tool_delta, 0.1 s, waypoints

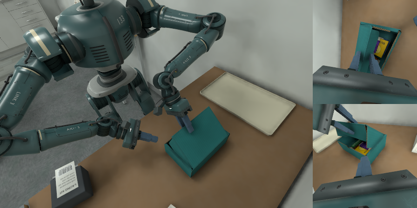R -70 575 322, 90 43 -8, -9 0 -100, 0. L 63 530 337, 38 79 -48, -50 61 61, 27. Base. Camera 1459, -8 74 66, 99 11 0

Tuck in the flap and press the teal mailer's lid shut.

R496499486500500500501 L501523507499499499514 B500500500
